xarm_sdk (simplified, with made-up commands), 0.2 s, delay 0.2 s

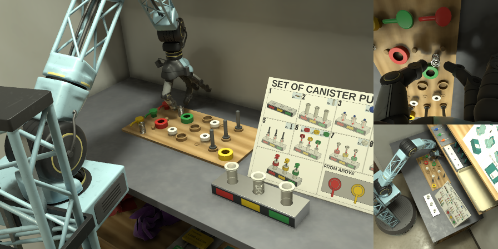R 758 -13 920, 0 -1 -100, 91 -41 0, 35, tips 0 -30 176, 30 119 162, 0 28 178, -30 125 157. Camera -602 -660 1637, 80 37 -48, 37 -92 -10
arm.set_servo_cartesian([757.9, -12.9, 919.8, 180.0, 0.6, 65.8])
arm.set_gripper_position(197)
arm.move_thumb(0.0, -30.3, 175.7)
arm.move_index(30.3, 118.8, 162.1)
arm.move_middle(0.0, 28.2, 177.8)
arm.move_ring(-30.3, 124.7, 157.0)

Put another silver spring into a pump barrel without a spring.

arm.set_servo_cartesian([757.1, -13.5, 900.3, 180.0, 0.6, 65.8])
arm.set_gripper_position(143)
arm.move_thumb(0.0, -25.3, 175.7)
arm.move_index(30.3, 124.4, 156.5)
arm.move_middle(0.0, 23.2, 177.8)
arm.move_ring(-30.3, 124.0, 157.3)
